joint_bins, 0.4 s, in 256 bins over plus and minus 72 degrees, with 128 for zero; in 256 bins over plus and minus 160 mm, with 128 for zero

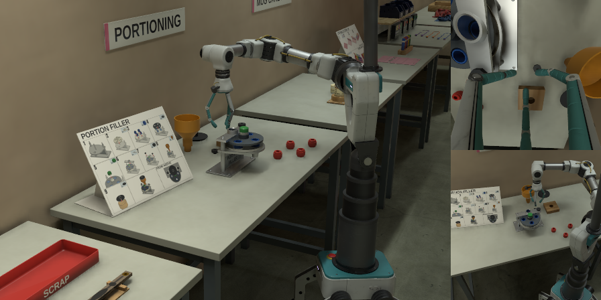R joints 106 42 -95 90 -81 94 -75, 561 -154 135, -1 0 -100, 53 -85 -1, 49, tips 0 -31 199, 27 15 199, -27 15 200. Torso joints 297. Base. Camera 656 2280 900, -4 -94 -34, -100 4 0

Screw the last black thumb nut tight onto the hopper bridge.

118 129 126 122 121 119 95 72 128 128 128 128 128 128 128 128 128 128 128 128 128
